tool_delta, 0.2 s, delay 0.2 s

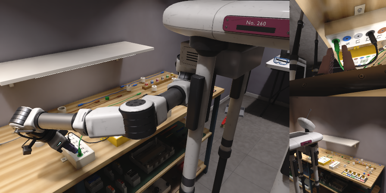R -278 519 620, 40 83 39, -69 -1 72, 19. Base. Camera 611, 0 43 90, 100 0 0

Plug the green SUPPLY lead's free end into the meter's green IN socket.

R498577472483504522500 B500500500
